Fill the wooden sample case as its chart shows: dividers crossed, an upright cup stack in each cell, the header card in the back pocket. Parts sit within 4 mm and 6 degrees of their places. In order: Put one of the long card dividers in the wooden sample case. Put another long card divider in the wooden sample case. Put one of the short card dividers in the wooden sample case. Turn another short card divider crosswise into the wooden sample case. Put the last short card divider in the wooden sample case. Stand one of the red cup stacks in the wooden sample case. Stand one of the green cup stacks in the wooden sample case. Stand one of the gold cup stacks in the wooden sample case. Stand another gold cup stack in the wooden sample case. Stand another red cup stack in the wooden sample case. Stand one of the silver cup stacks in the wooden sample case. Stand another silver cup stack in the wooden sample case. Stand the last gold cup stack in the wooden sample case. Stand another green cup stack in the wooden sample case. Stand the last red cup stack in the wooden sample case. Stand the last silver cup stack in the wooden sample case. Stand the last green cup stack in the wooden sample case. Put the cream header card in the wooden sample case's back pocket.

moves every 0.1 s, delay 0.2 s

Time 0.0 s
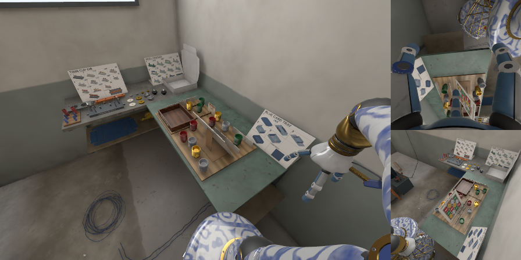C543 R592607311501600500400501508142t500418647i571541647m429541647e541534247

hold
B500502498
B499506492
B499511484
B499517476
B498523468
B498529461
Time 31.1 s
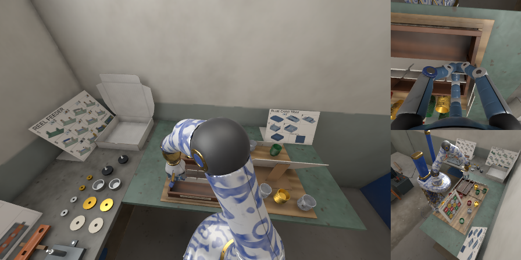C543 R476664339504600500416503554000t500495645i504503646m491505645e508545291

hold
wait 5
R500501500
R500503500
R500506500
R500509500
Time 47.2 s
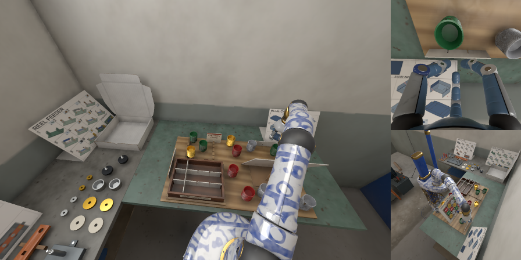C543 R621657404501599517417491555022t500481647i516510647m484509646e577584325

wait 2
R499502500t500501500
R499505501500501500500
R499511501500503500500
R499516502500504500500
R499521503500504499500
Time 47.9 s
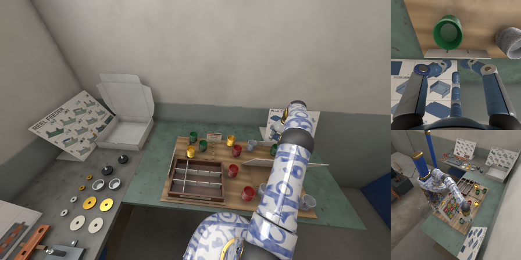C543 R621659405501598518418491556021t500481647i516510647m484509646e577584326

R499524504
R500523504500501500500
R500519503
R500513502
R500507502t500504500i497498500m502499501
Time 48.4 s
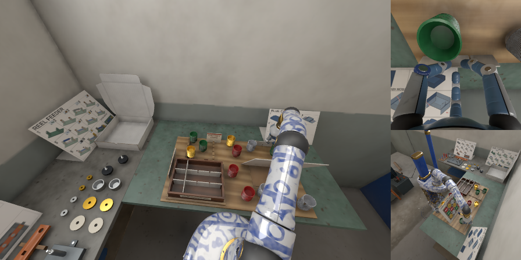C543 R620670406502599517420491560021t500482647i516510647m484509646e577589328

R500503502t500506500i496497500m504498501
R500502502t500506500i495497500m504498500
Rt500506500i495497500m505497500
Rt500506500i495497500m505497500
Rt500506500i495497500m505497500
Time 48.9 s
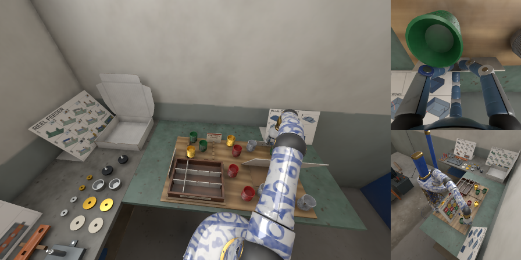C543 R620673407502598517420491560012t500488647i512507647m487508647e578592329

Ri495497499m502499499
Rt500500499i494497499
Rt500513493i486492491m517490490
R500499500t500524484i473485477m530482477
R500495500t500531476i466481464m537478464
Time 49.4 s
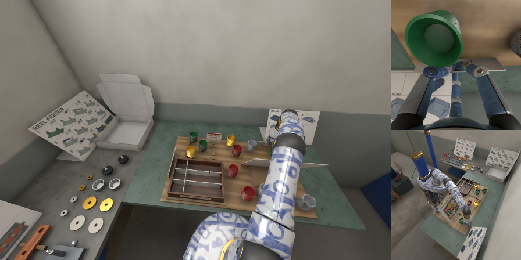C543 R620673407502598517420491560001t500493647i507503647m490506647e577592329

R500489500t500530477i466481466m536478465
R500479500
R500470499t500529478
R497461498500499500500m535479466
R492457496499497500500
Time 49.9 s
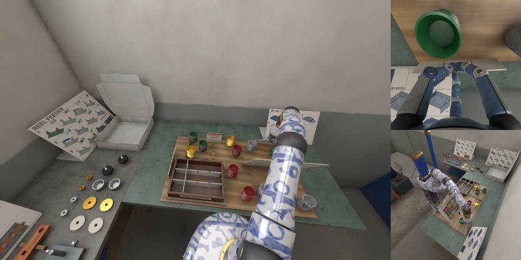C543 R620665407502598517420491560000t500495646i506503646m492505646e577589328

R482462491499493499500
R473471486498490499500e479460488
R463481481498486499500e474457485
R456490477497483498500
R450496474497481498500
